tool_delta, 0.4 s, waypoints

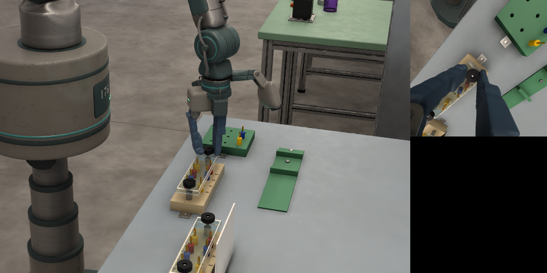R 39 686 1397, 0 100 0, 97 0 25, 25. Camera 752, 1 43 91, 100 -3 0

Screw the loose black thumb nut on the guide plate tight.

R490494499500500609497
